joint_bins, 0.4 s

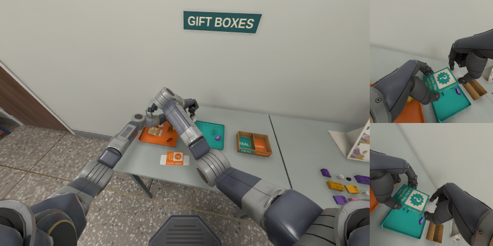R joints -31 56 -7 50 -40 -97 31, 603 -37 140, -13 -48 -87, 96 -26 0, 18, tips 15 24 124, 15 70 125, 6 44 74, -10 40 66, -21 39 59. L joints 22 46 -52 44 112 -53 -17, 618 17 84, -23 -89 -39, -97 26 -2, 51, tips 15 -13 124, 23 -79 125, 6 -79 125, -10 -43 56, -22 -41 51. Torso joints 590. Base. Head 0 49. Camera 113 1 648, 66 0 -75, 0 -100 0

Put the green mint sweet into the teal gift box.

130 129 128 135 128 123 121 50 128 128 128 128 128 128 128 128 128 128 128 128 128 128 128 128 128 128 128 128 128 128 96 128 128 128 128 128 128 128 128 128 128 128 128 128 128 128 128 128 128 128 128 128
